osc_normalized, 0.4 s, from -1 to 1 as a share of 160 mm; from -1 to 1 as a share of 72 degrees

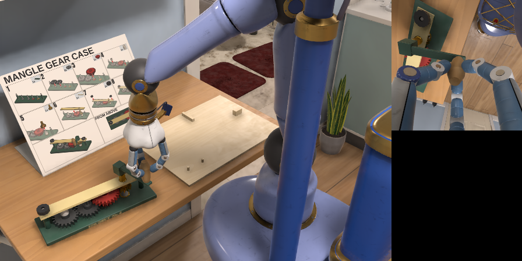R 307 215 163, 10 -1 -100, -97 22 -10, 19, tips 0 -18 146, 15 8 146, -15 9 146. Base. Camera -393 658 843, 62 -53 -58, -66 -75 -1

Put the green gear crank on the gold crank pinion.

[0.003, -0.004, -0.088, 0.007, -0.002, -0.019, 0.94, 0.000, 0.000, 0.000, 0.000, 0.000, 0.000, 0.000, 0.000, 0.000, 0.000, 0.000, 0.000]
